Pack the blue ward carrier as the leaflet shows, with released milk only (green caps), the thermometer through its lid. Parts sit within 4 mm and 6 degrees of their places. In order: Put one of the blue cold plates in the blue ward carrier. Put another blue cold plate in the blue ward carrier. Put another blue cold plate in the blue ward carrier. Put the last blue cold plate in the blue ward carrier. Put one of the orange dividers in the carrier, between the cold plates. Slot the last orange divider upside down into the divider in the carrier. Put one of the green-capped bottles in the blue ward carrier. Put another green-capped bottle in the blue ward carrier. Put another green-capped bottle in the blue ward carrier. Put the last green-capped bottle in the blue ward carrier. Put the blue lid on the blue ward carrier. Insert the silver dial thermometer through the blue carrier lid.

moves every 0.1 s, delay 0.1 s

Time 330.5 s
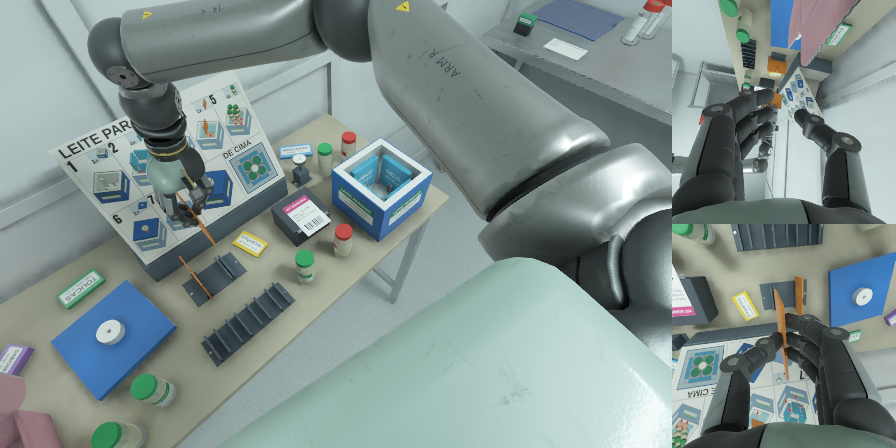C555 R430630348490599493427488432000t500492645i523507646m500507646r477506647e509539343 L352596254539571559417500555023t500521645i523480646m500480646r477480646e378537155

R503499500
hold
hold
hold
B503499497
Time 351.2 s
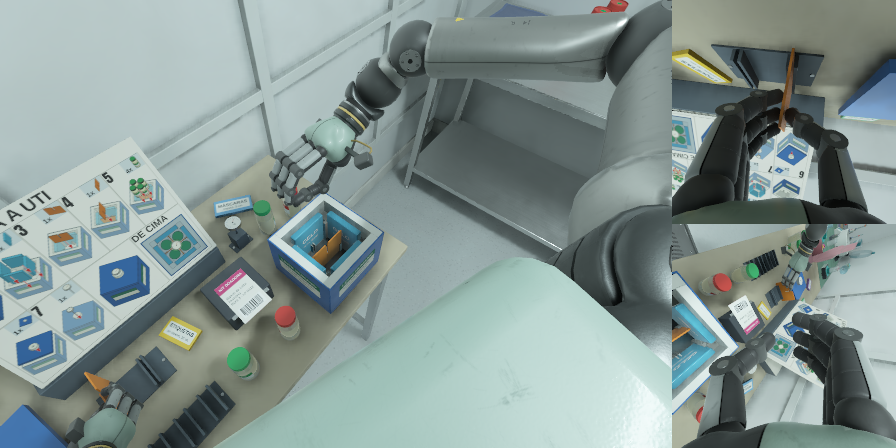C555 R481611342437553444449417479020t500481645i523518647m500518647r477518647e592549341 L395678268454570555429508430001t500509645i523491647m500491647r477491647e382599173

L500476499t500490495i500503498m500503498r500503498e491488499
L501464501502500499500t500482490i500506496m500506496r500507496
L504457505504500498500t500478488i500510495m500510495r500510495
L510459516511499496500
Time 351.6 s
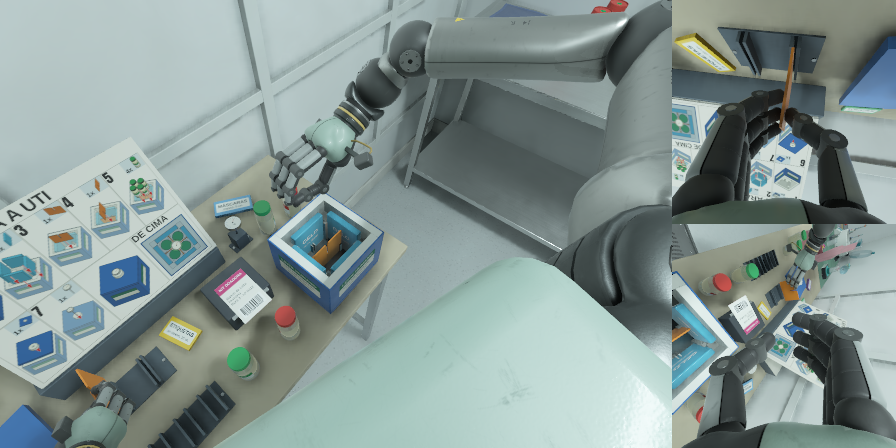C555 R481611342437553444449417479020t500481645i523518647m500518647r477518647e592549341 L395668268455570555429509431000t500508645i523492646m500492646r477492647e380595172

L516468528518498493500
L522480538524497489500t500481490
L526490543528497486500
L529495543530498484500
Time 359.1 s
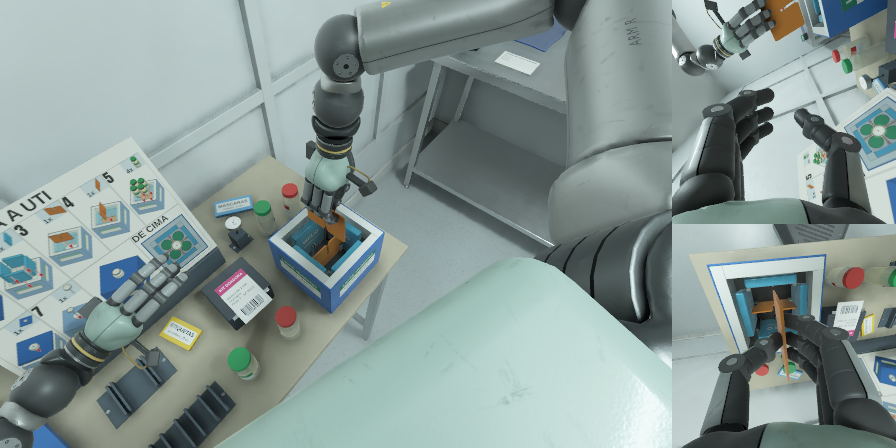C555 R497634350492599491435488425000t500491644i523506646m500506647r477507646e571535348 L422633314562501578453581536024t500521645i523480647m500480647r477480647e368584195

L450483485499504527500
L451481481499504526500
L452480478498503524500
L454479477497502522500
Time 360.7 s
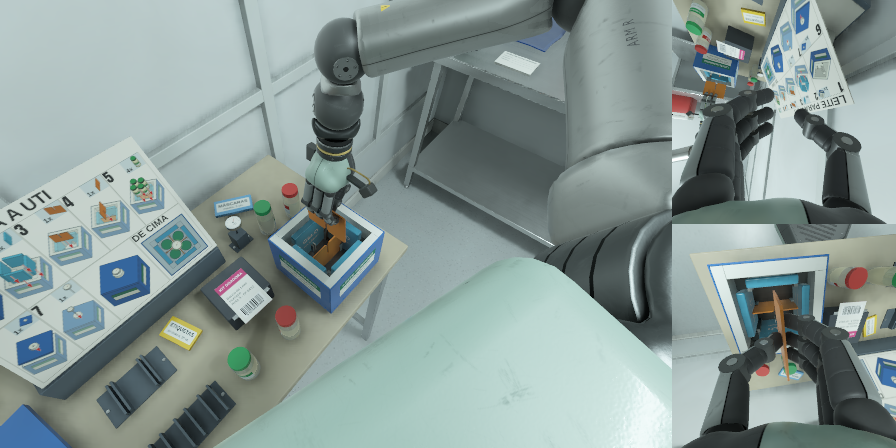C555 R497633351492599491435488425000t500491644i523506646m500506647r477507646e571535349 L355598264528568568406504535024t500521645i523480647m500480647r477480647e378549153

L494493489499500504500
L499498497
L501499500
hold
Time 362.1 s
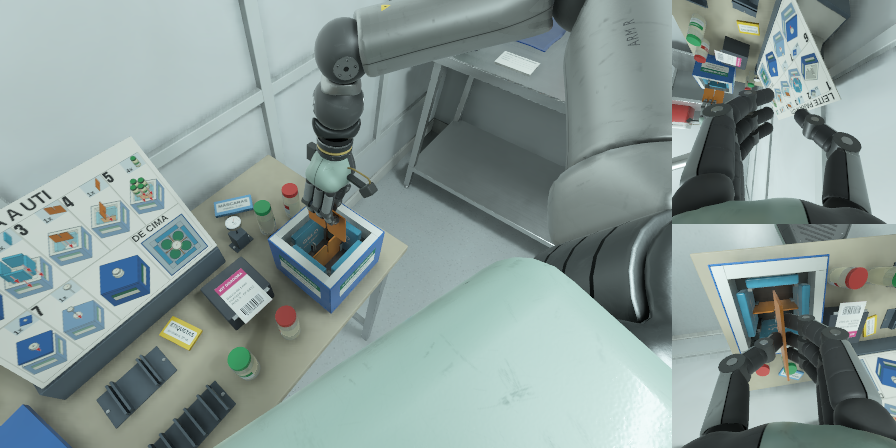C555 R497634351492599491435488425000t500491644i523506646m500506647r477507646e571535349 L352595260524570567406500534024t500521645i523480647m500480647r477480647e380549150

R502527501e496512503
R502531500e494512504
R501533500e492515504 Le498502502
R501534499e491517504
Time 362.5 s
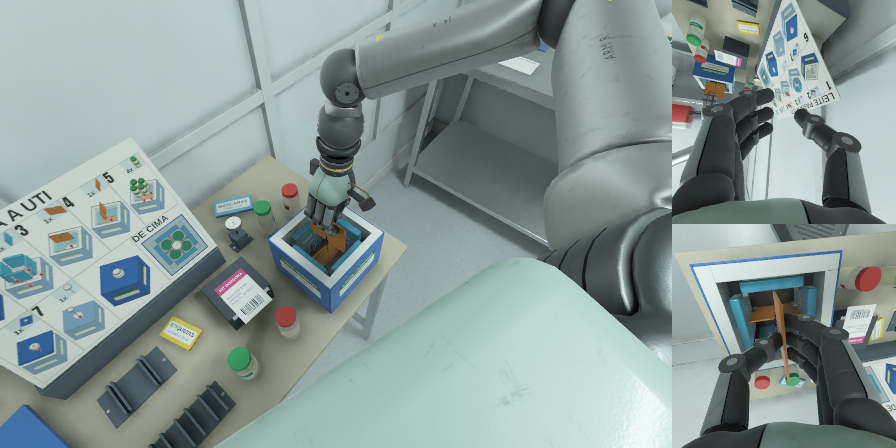C555 R497646351491599488435485426000t500491644i523506646m500506647r477507646e570541350 L352596260524571567406500534024t500521645i523480647m500480647r477480647e380549150

R502534499e491519503
R502534499e491518503
R502533499e491518503
R502530500e490516503
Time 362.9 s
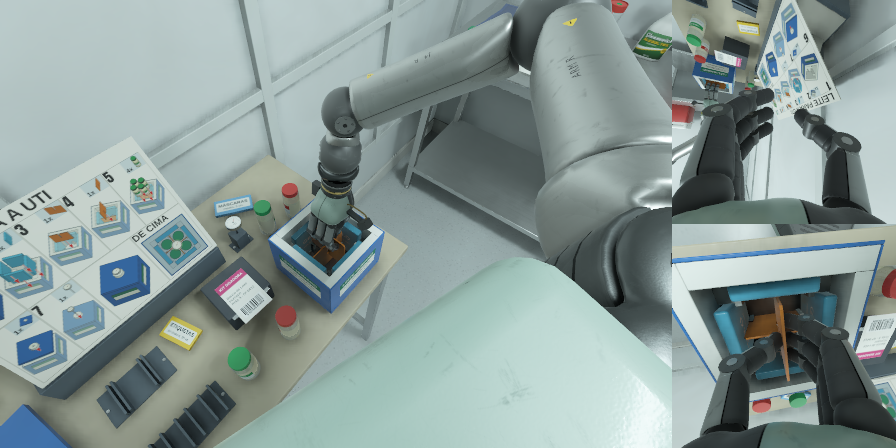C555 R497661351491599488434485426000t500491644i523506646m500506647r477507646e566548351 L353595260524570567406500534024t500521645i523480647m500480647r477480647e380549150

R502524499
R502517499
R501508500
hold
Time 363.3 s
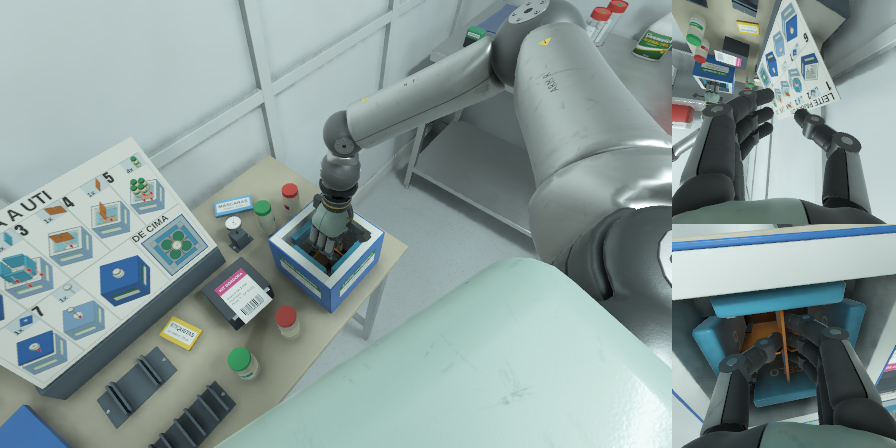C555 R497671351491599488434485426000t500491644i523506646m500506647r477507646e563554352 L353596260524571567406500534024t500521645i523480647m500480647r477480647e380549150

hold
R502499499
Rt500514493i500493496m500490495r500493497
Rt500505498i500497499m500497499r500498499
Rt500499500i500501500m500501500r500501500
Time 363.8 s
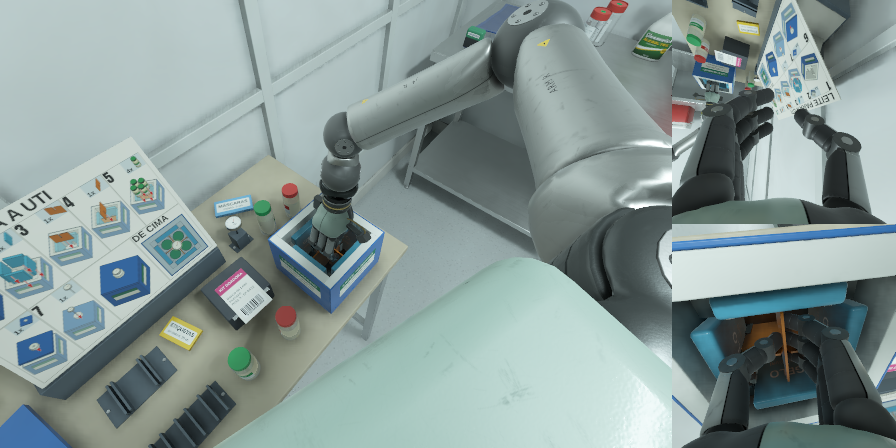C555 R497671351491599489434485426000t500491644i523506646m500506647r477507646e563554352 L353596260524570567406500534024t500521645i523480647m500480647r477480647e380549150

hold
Rt500499500i500501500m500501500r500501500
Ri500501500r500501500
Rt500497500i500503500m500503500r500503500
Rt500493500i500507500m500508500r500506500
Rt500492500r500506500
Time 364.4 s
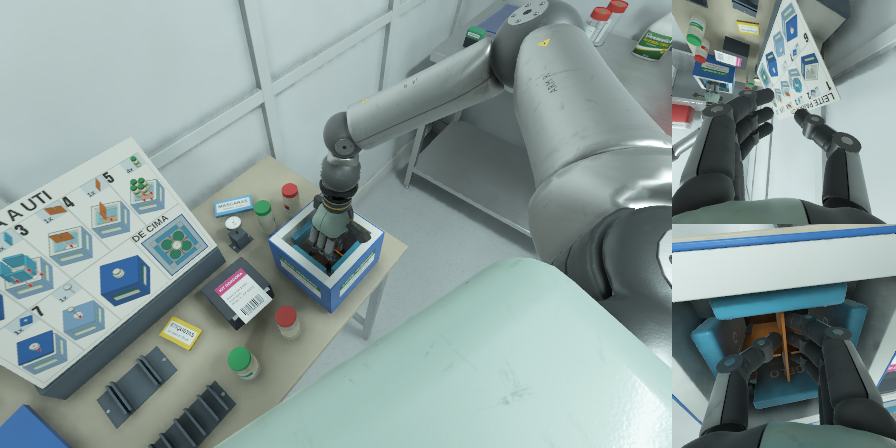C555 R497671351491599488434485426004t500488645i523509647m500509647r477510646e563554352 L352596260524570567406500534024t500521645i523480647m500480647r477480647e380549150

Rt500495500m500505500
hold
Rt500498500
R502498500
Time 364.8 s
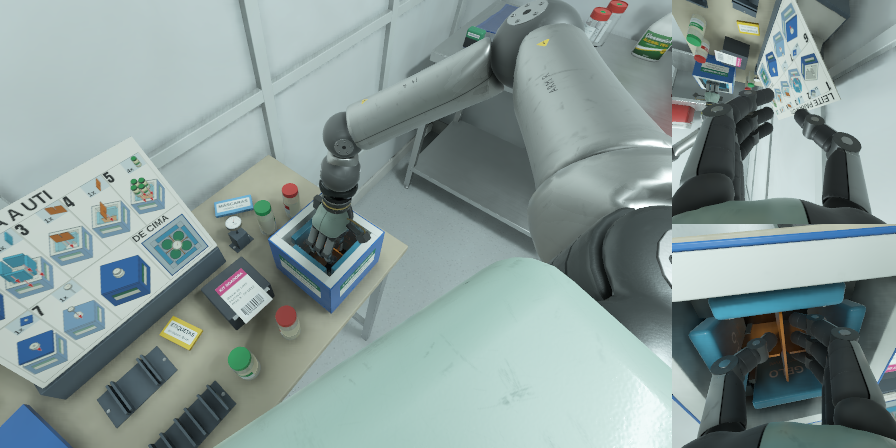C555 R497671351491599489434485426015t500483645i523515647m500515647r477515646e563554352 L353596260524570567406500534024t500521645i523480647m500480647r477480647e380549150

R502489500
R501478500
R500466500t500501500
R501460499
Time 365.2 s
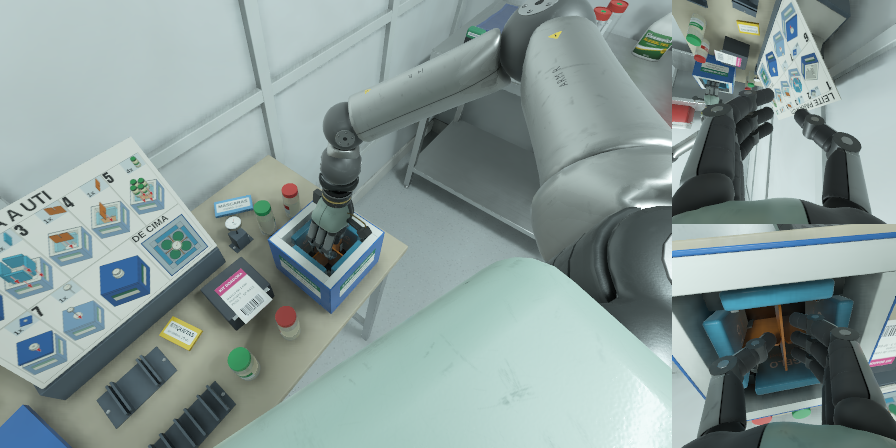C555 R497664351491599489434485426016t500481645i523515647m500516647r477515646e565552352 L353595260524571567406500535024t500521645i523480647m500480647r477480647e380549150

R501464499
R501474499e502486498
R501486500e499492499
Re498497500
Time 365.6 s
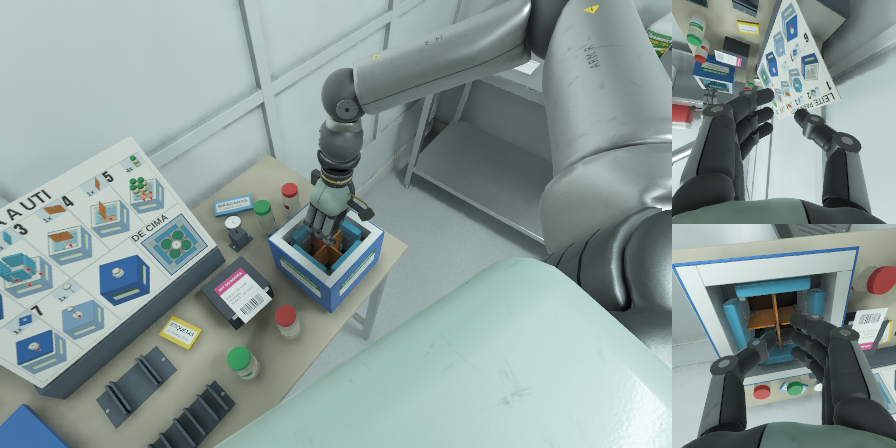C555 R497650351490599489434485426015t500483645i523515647m500516647r477515646e569544351 L352595260524570567406500535024t500521645i523480647m500480647r477480647e380549150

hold
hold
hold
hold
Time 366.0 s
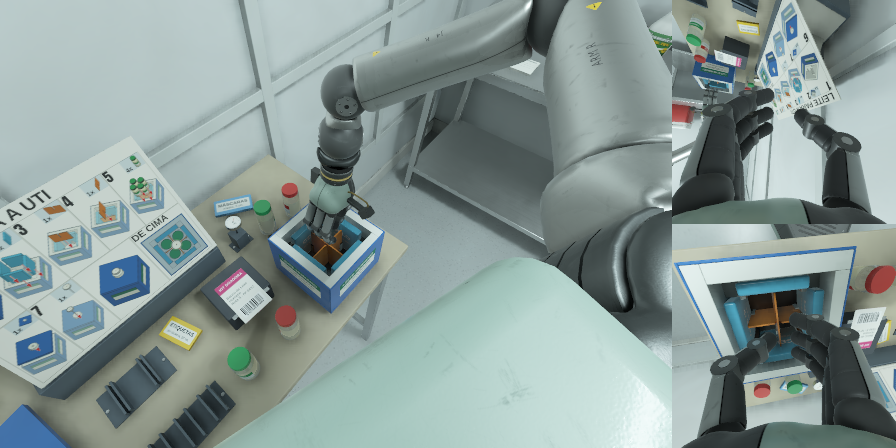C555 R497650351491599488434485426015t500483645i523515647m500516647r477515646e569543350 L352595260524571567406500535024t500521645i523480647m500480647r477480647e380549150

Rt500497502i500505501m500503501r500505502
Rt500483505i500525505m500517504r500518504
Rt500467505i500552501m500537504r500559499
Rt500452501i500572487m500548500r500568491
Rt500455496m500542495r500558484
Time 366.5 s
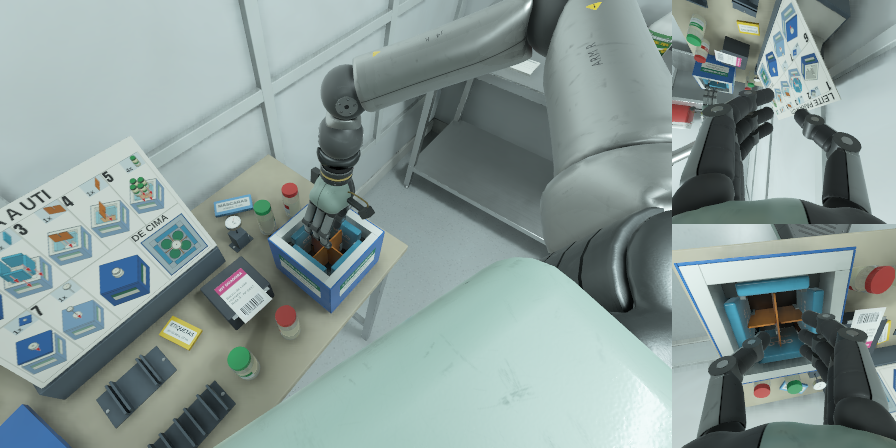C555 R497650351491599488434485426045t500469649i523539652m500532651r477537651e569543351 L352595260524570567406500534024t500521645i523480647m500480647r477480647e380549150

Rt500470495
Rt500484495i500513491r500514492
Ri500512491r500512491
hold
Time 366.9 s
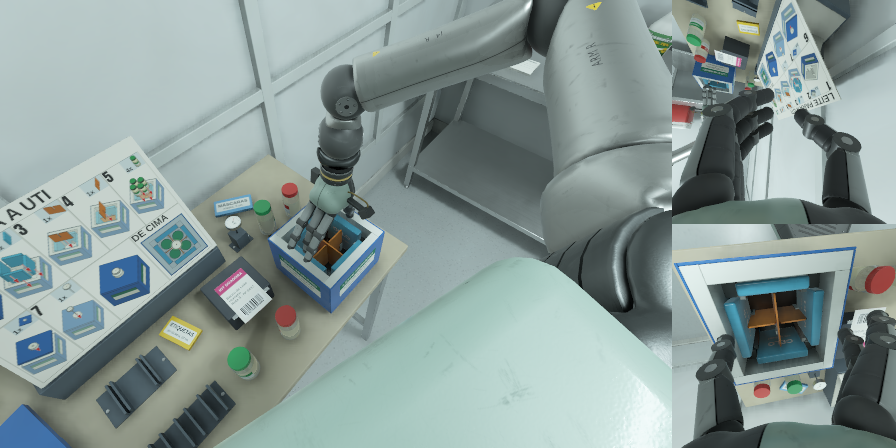C555 R497650351491599488434485426126t500428647i523593636m500572647r477594636e569543351 L352595260524570567406500535024t500521645i523480647m500480647r477480647e380549150

R497499502500503500500t500501499m500496500
R490497507500510500500t500506499m500493500
R480496514500518499500t500509499m500490500r500501499
R470494520501526498500t500510500m500490500
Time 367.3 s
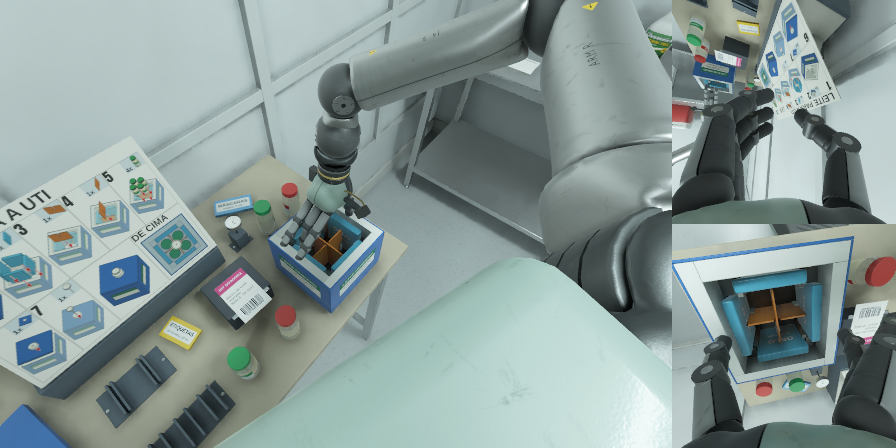C555 R495650352490599489430485430123t500428645i523603629m500569647r477602630e567543351 L352595260524570567406500534024t500521645i523480647m500480647r477480647e380549150

R465493524501531497500t500510500m500489500
R463493524501532497500t500508500m500489500e462500504
R463493524502532497500t500507500m500489500e459500502
R463492525502532497500t500506500m500489500e457502500
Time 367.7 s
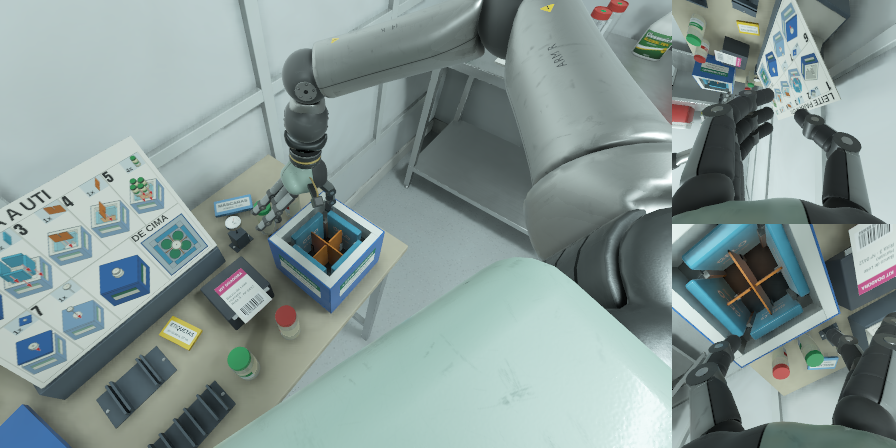C555 R480648362490599494407489466098t500440645i523603629m500556647r477601631e554545353 L353595260524571567406500534024t500521645i523480647m500480647r477480647e380549150

R463496524501532498500t500507500m500489500e457507498
R463499525502533498500t500507499m500488500e453508495
R467511523502530498500t500508499m500490500
R471527519501525498500t500509500m500495500
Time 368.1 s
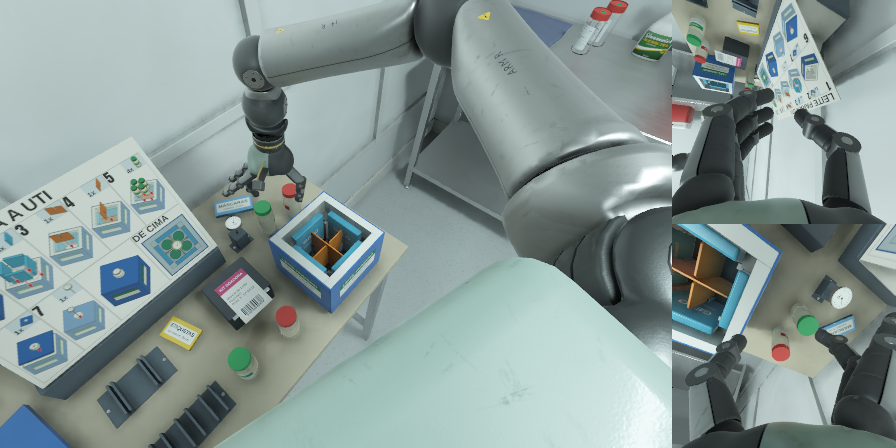C555 R464646374493600500401493514078t500447645i523603629m500543647r477601631e535547352 L353596260524571567406500534024t500521645i523480647m500480647r477480647e380549150

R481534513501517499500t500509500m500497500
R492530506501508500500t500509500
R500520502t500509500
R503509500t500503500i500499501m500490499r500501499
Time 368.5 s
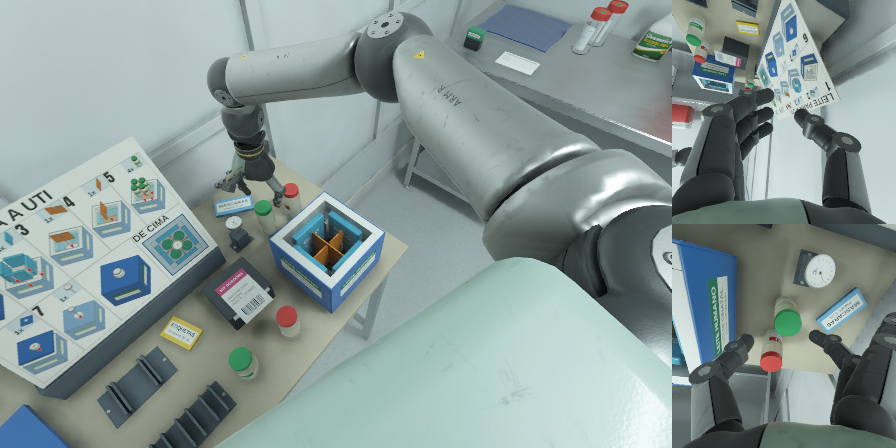C555 R455658380495600502408495540063t500456645i523603629m500537647r477601631e520557348 L353596260524571567406500534024t500521645i523480647m500480647r477480647e381549150

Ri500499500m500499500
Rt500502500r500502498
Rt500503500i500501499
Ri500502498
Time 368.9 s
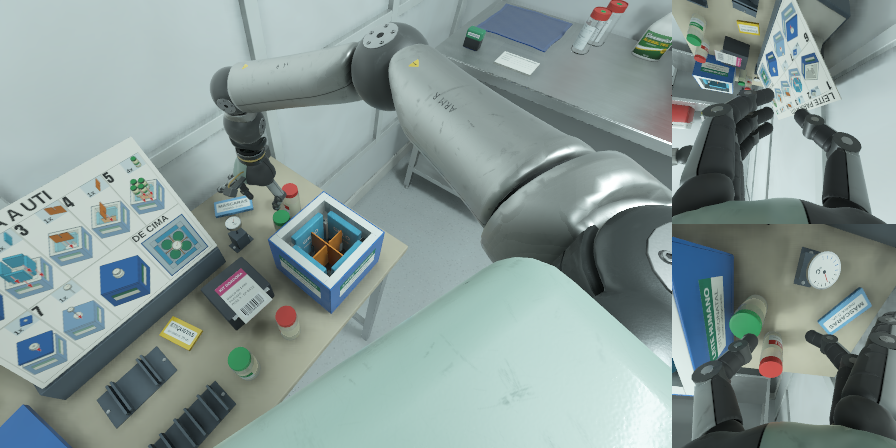C555 R454661380495600502408494540056t500460645i523600632m500534647r477600631e519559348 L353595260524570567406500534024t500521645i523480647m500480647r477480647e380549150

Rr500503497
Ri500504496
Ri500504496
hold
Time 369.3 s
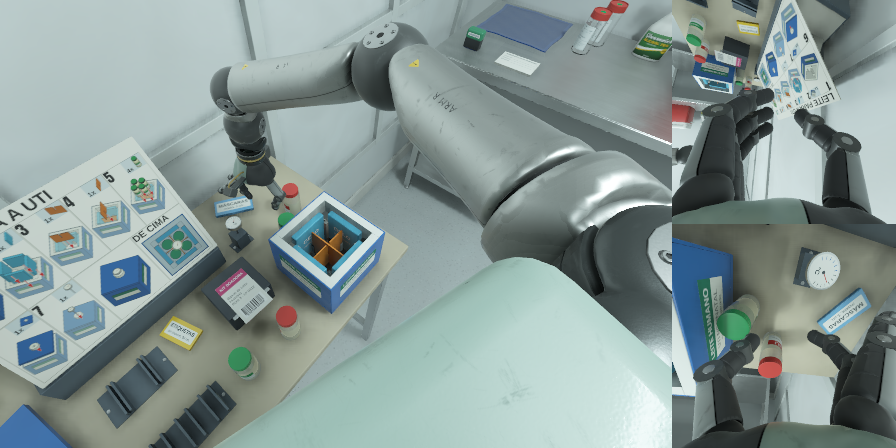C555 R455661380495600502408494540055t500462645i523599632m500535647r477601631e519559348 L353596260524570567406500535024t500521645i523480647m500480647r477480647e380549150

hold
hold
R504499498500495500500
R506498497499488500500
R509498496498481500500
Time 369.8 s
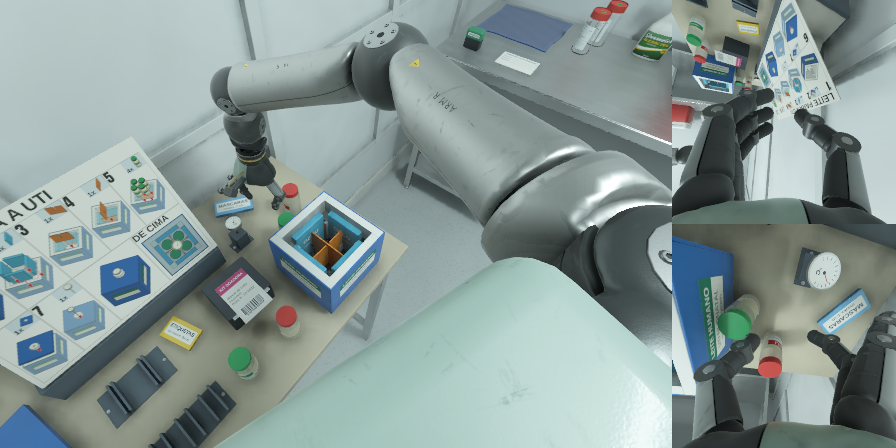C555 R455661380495600502407494537055t500462645i523599632m500535647r477601631e520558348 L353596260524570567406500534024t500521645i523480647m500480647r477480647e380549150

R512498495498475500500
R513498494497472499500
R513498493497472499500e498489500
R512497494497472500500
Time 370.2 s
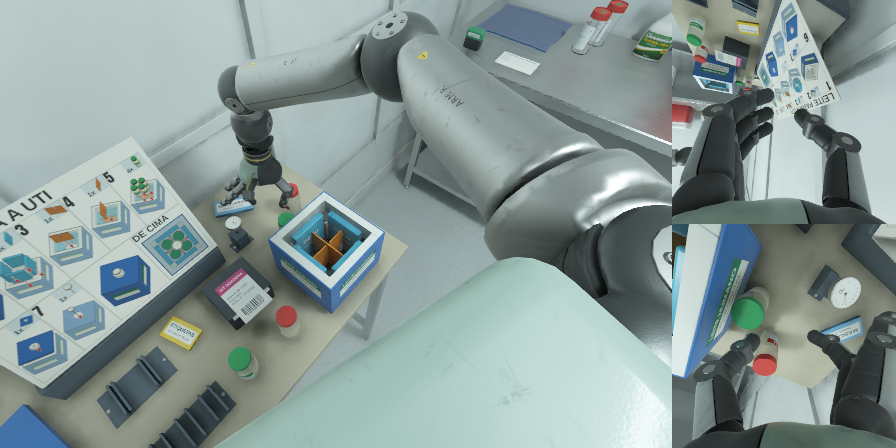C555 R459660378496600497400496503055t500462645i523599632m500535647r477601631e522556349 L353595260524570567406500535024t500521645i523480647m500480647r477480647e380549150

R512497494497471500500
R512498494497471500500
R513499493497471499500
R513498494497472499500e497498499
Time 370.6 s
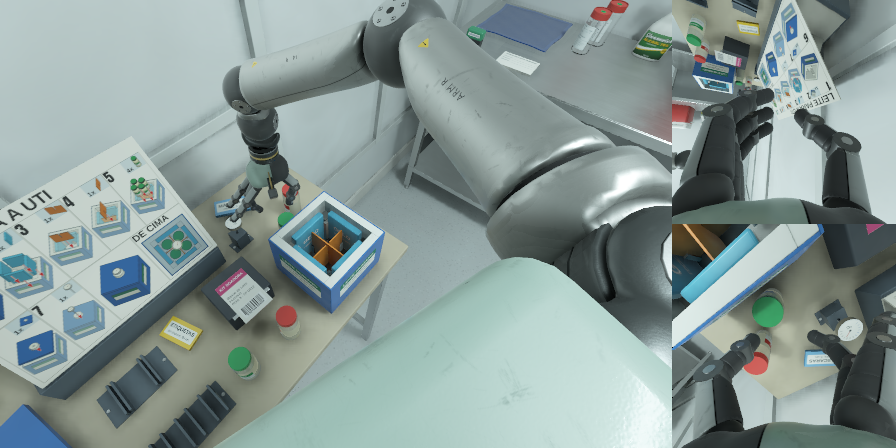C555 R464660375500600492410496456055t500462645i523599632m500535647r477601631e522550349 L353595260524570567406500534024t500521645i523480647m500480647r477480647e380549150

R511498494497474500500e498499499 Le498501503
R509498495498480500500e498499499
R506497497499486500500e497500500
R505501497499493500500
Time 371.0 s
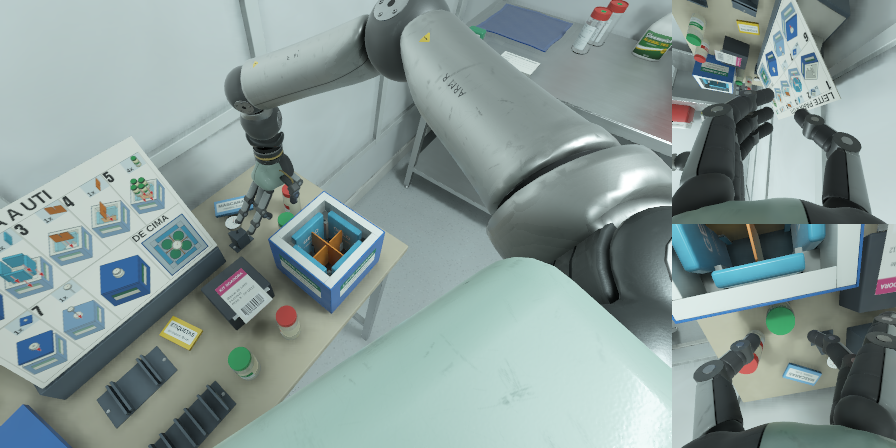C555 R468659373504599489431495428055t500462645i523599632m500535647r477601631e523550349 L353596260524570567406500535024t500521645i523480647m500480647r477480647e380550150

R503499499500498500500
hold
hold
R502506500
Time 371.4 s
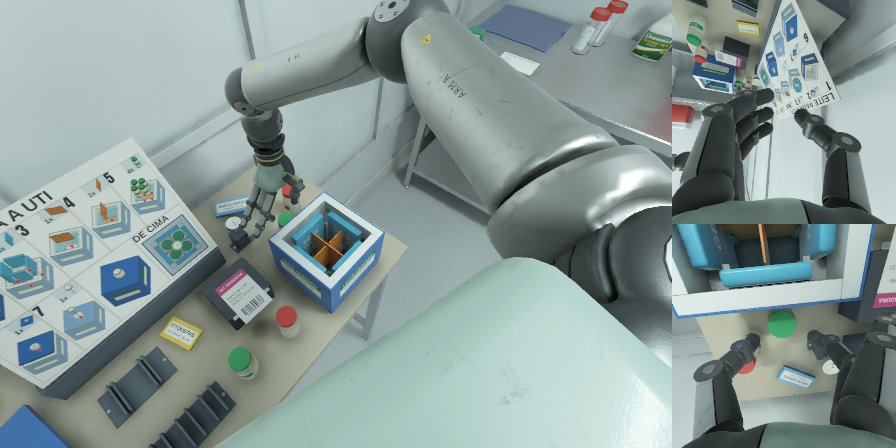C555 R469659372504599489434494425055t500462645i523599632m500535647r477601631e523550349 L353596260524570567406500534024t500521645i523480647m500480647r477480647e380550150

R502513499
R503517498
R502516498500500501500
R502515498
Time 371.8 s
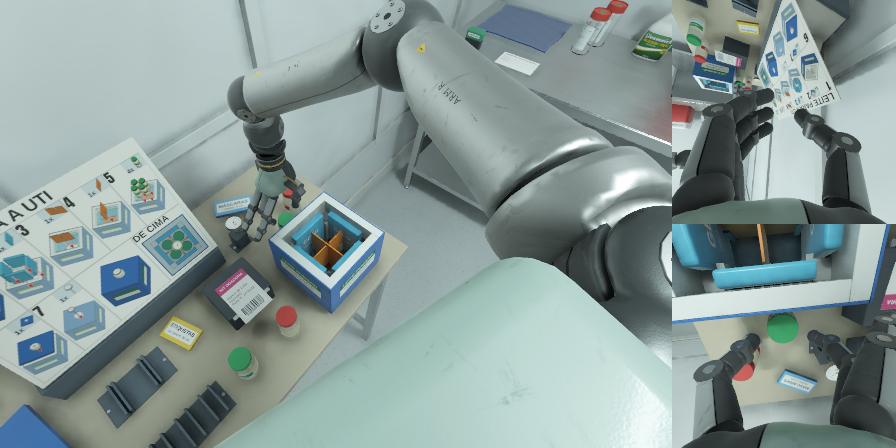C555 R469664372505599489433495426055t500462645i523599632m500535647r477601631e522553349 L353596260524570567406500534024t500521645i523480647m500480647r477480647e380550150

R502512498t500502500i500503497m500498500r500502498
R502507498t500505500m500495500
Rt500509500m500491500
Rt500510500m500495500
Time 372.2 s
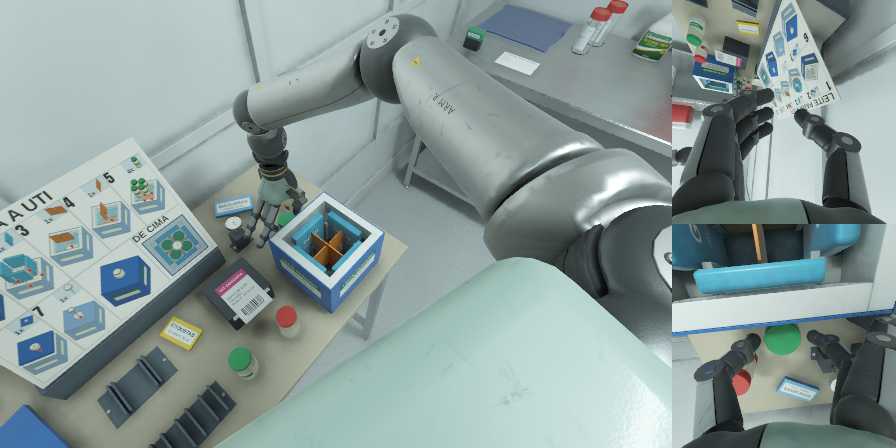C555 R469669372504599488433494426052t500464645i523599633m500534647r477600631e522557349 L353596260524570567406500535024t500521645i523480647m500480647r477480647e380550150

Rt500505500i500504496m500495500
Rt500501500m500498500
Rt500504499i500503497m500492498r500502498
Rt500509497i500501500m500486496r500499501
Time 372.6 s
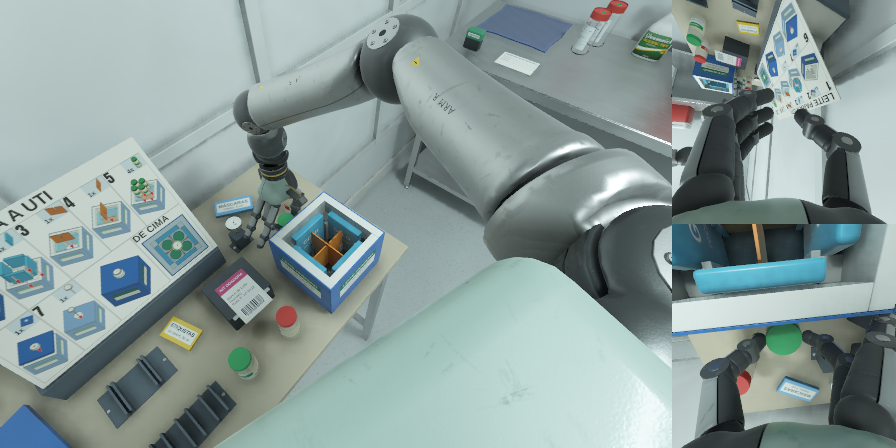C555 R469669372504599489433494426040t500470645i523598633m500528647r477600632e522557349 L353596260524570567406500534024t500521645i523480647m500480647r477480647e380550150

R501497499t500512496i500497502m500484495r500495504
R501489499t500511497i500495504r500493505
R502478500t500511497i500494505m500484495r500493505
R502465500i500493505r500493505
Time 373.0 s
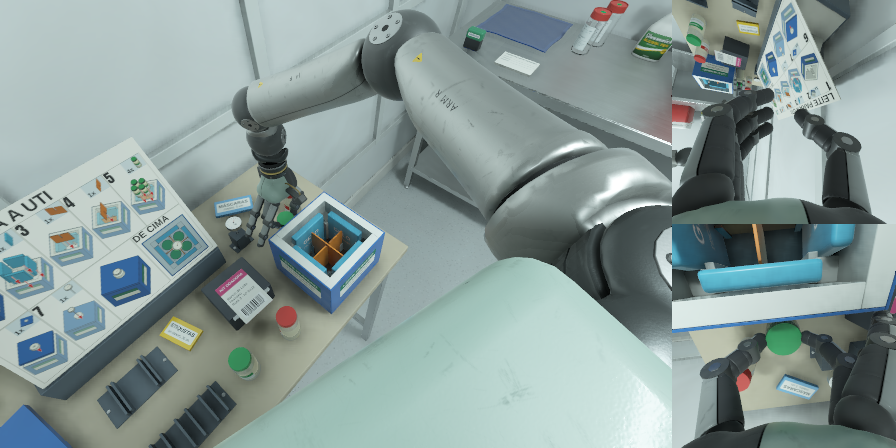C555 R469667372504599489433494426037t500472645i523595636m500526646r477594637e522556349 L353596260524570567406500535024t500521645i523480647m500480647r477480647e380550150

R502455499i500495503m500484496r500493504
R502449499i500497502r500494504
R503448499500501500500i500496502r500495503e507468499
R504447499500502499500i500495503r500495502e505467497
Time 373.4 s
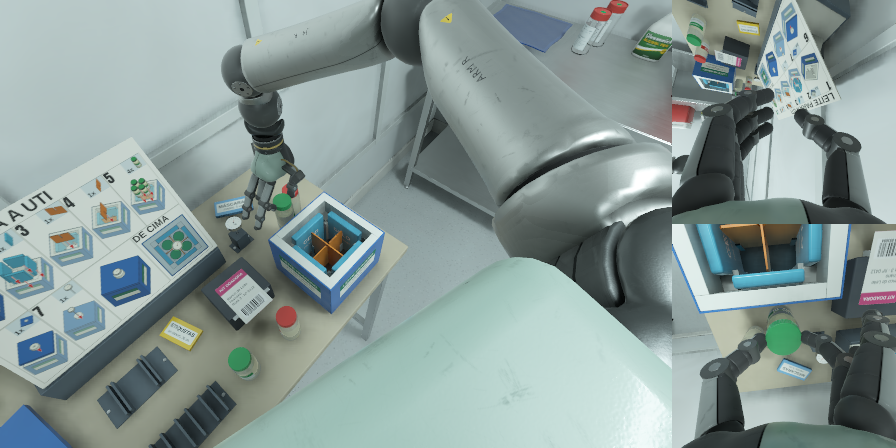C555 R469644372503599489433494426036t500472645i523588640m500526646r477586642e528541350 L353596260524570567406500535024t500521645i523480647m500480647r477480647e380550150

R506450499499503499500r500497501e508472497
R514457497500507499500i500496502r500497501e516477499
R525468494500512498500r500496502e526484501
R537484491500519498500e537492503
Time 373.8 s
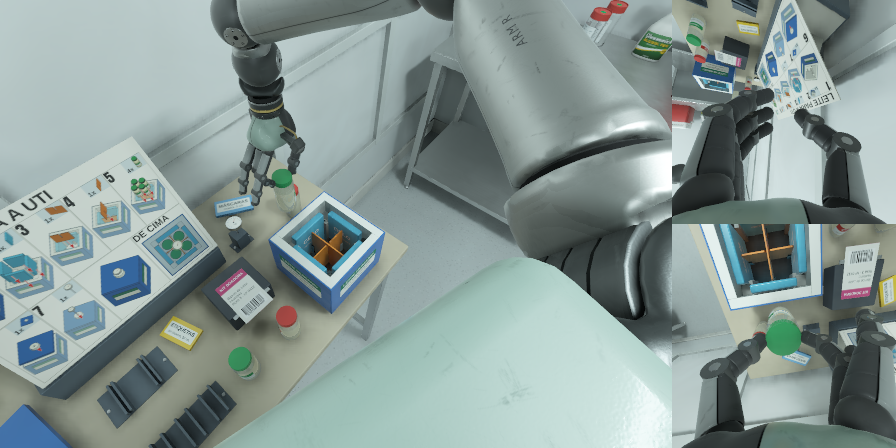C555 R473628371504599489427495431036t500472645i523583643m500526646r477582643e534532350 L353596260525570567406500535024t500521645i523480647m500480647r477480647e381550150

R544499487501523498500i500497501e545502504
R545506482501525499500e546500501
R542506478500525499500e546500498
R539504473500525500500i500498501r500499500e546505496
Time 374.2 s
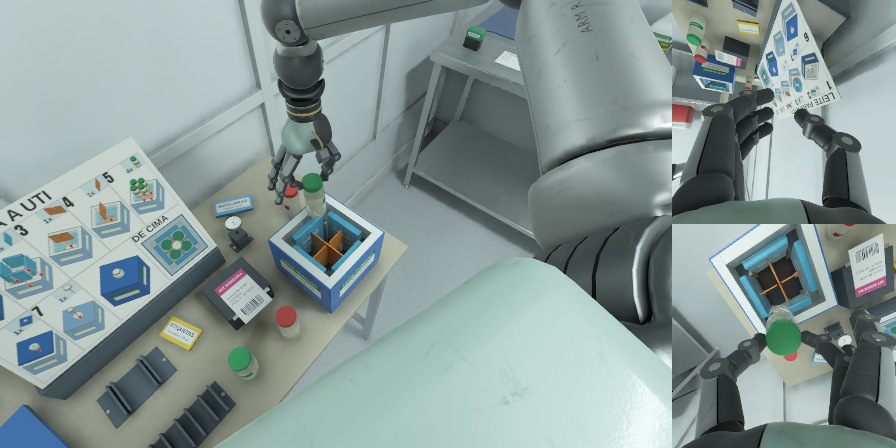C555 R490627364502599489408497460036t500472645i523580644m500526646r477579645e552530350 L353595260524570567406500535024t500521645i523480647m500480647r477480647e380550150

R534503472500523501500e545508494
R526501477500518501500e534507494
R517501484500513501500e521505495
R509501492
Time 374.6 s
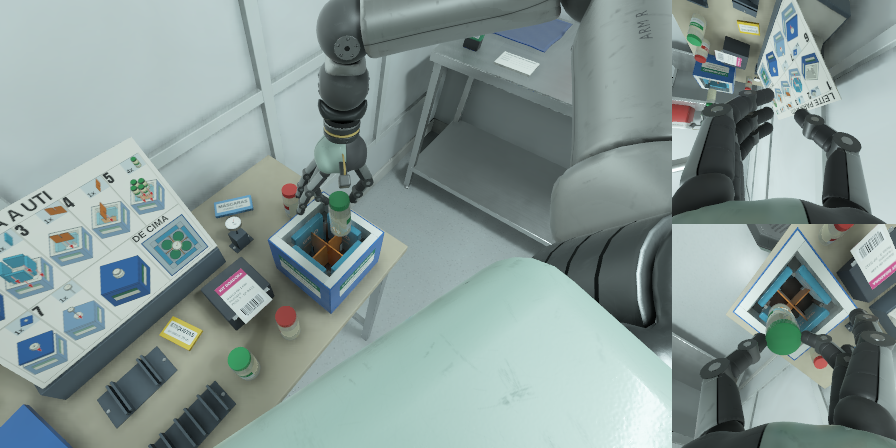C555 R503629354497599490401496489036t500472645i523578645m500526646r477577645e572533348 L352596260524570567406500535024t500521645i523480647m500480647r477480647e380550150

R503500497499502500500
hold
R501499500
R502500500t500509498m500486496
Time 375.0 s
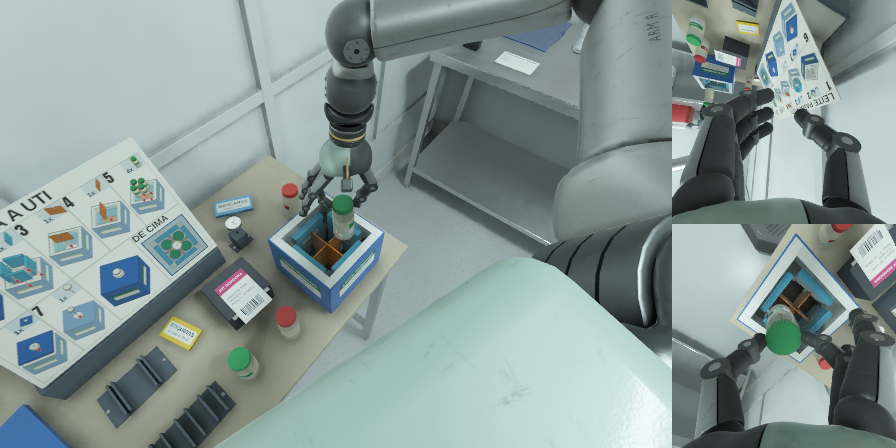C555 R504629353497599489400496493036t500472645i523578645m500526646r477578645e575533347 L352596260524571567406500535024t500521645i523480647m500480647r477480647e380550150

R502508502t500507499i500499500m500489497
R502518503499499501500t500506499m500491498
R502527503t500505499i500501499m500493498r500502499
R501532501t500505499i500504498m500494499r500504498
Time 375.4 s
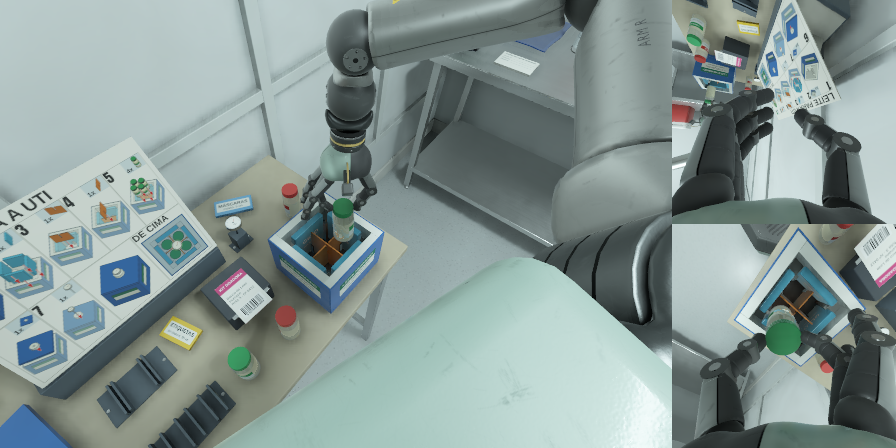C555 R504634354496599488400495493037t500471645i523577645m500526646r477578645e574535348 L352595260524570567406500534024t500521645i523480647m500480647r477480647e380550150

R501534500t500504499i500506497r500506497
R502533499i500507497m500495499r500507497
R502533498i500507497r500506497e492513504
R502532499i500506497r500505497
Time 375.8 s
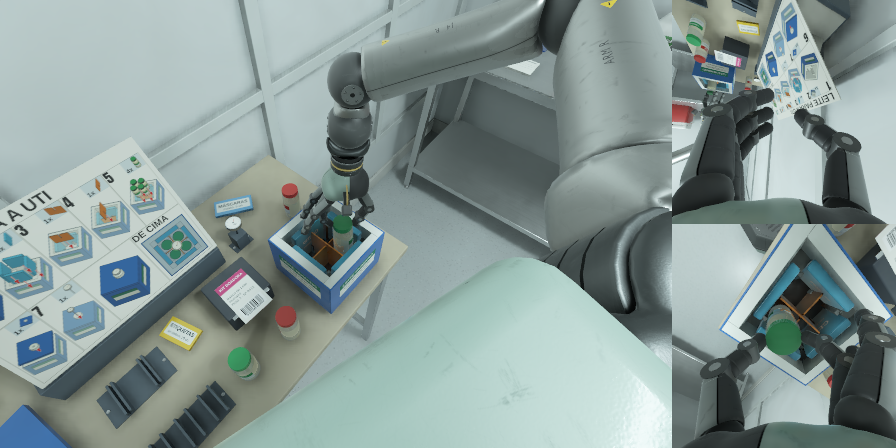C555 R504650354496599488400495493038t500471645i523584642m500527647r477585642e572542350 L353596260524571567406500534024t500521645i523480647m500480647r477480647e380550150

R501527499t500503500i500504497r500504497
R501521500i500504498m500495499r500504498
R502514500i500503498r500504498
R502510499t500503499i500502498
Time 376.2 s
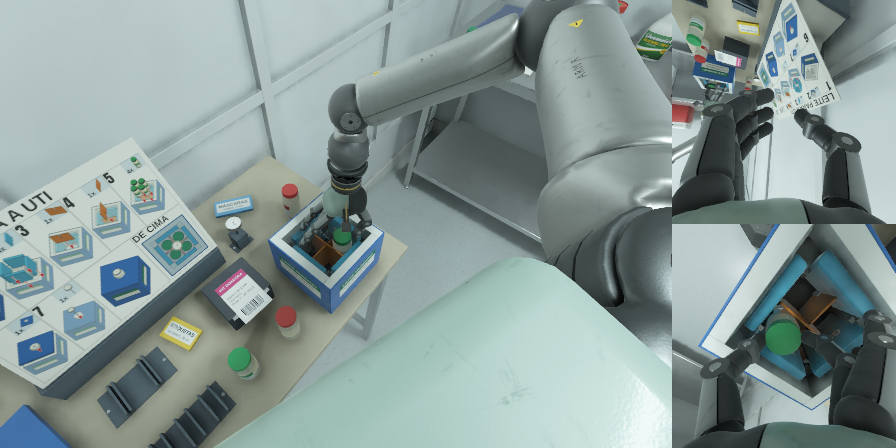C555 R504662354496599488400495493039t500471645i523591639m500527647r477591638e568549351 L353596260524571567406500534024t500521645i523480647m500480647r477480647e380550150

Ri500501499m500496499
R501501499r500501499
hold
Ri500501500
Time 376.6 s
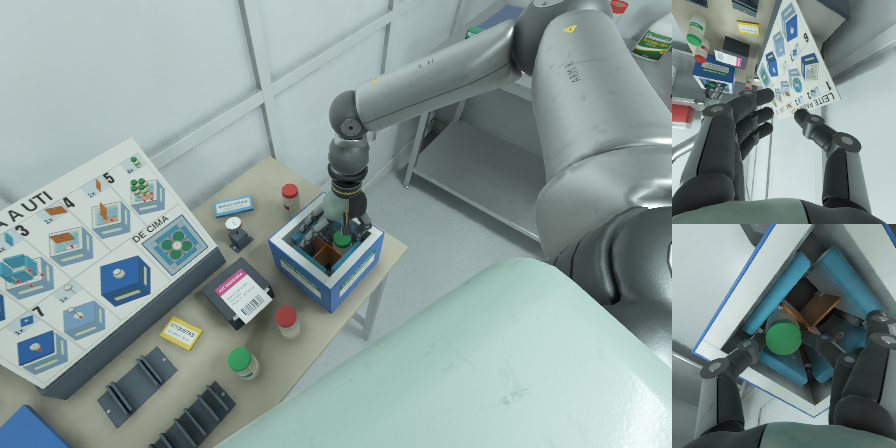C555 R504663354496599488400495493039t500471645i523592637m500527647r477592638e568550351 L353596260524570567406500535024t500521645i523480647m500480647r477480647e380550150

hold
hold
Rt500501500m500498500
Rt500499500m500499500
